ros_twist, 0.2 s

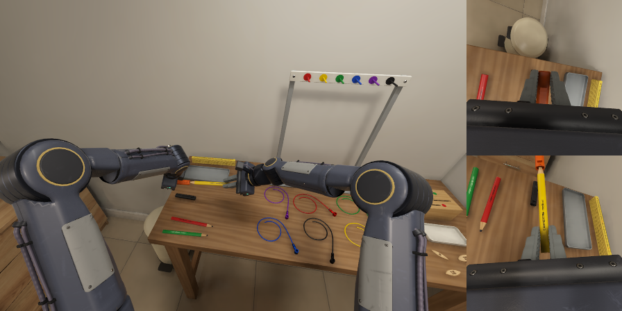R 582 119 141, 22 77 -60, 90 7 43, 13. L 564 347 137, 35 42 -84, 91 7 42, 18. Camera 59 14 709, 77 12 -63, 15 -99 0

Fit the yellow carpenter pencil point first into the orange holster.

right_twist: {linear: {x: -0.007, y: 0.077, z: 0.000}, angular: {x: 0.00, y: 0.00, z: 0.00}}
right_gripper: {position: 0.000}
left_twist: {linear: {x: 0.000, y: 0.000, z: 0.000}, angular: {x: 0.00, y: 0.00, z: 0.00}}
left_gripper: {position: 0.000}
